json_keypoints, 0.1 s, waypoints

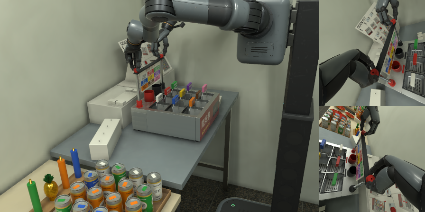R 591 -207 325, -1 -1 -100, 57 82 -2, 17, tips 17 28 123, 25 62 124, 6 61 124, -14 43 57. L 600 63 328, 0 1 -100, -72 69 0, 17, tips 20 -28 123, 25 -64 124, 6 -60 123, -13 -42 57. Base. Camera -79 1285 741, 39 -83 -40, -91 -40 -5
{"right": {"points": [591.8, -205.0, 444.8, 580.4, -222.0, 325.1, 601.5, -191.3, 324.5], "thumb": [17.0, 27.9, 123.2], "index": [24.9, 62.2, 124.1], "middle": [5.6, 61.2, 124.1], "ring": [-13.5, 42.6, 56.6]}, "left": {"points": [600.1, 61.9, 448.0, 586.5, 75.5, 328.0, 613.4, 49.6, 327.9], "thumb": [20.0, -28.5, 123.1], "index": [25.1, -64.4, 124.0], "middle": [5.6, -60.2, 122.6], "ring": [-13.5, -42.2, 56.9]}, "base": [0.0, 0.0, 0.000]}

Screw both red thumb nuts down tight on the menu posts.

{"right": {"points": [593.0, -205.2, 443.7, 585.3, -216.4, 323.9, 598.5, -197.1, 323.5], "thumb": [21.3, 60.2, 110.0], "index": [23.9, 46.6, 118.3], "middle": [5.6, 49.0, 118.9], "ring": [-13.4, 42.7, 56.5]}, "left": {"points": [602.0, 58.7, 449.8, 593.8, 68.3, 329.9, 609.0, 50.9, 329.7], "thumb": [18.0, -59.5, 110.1], "index": [24.1, -49.4, 118.0], "middle": [5.6, -52.2, 118.6], "ring": [-13.5, -43.2, 55.9]}, "base": [0.0, 0.0, -0.001]}
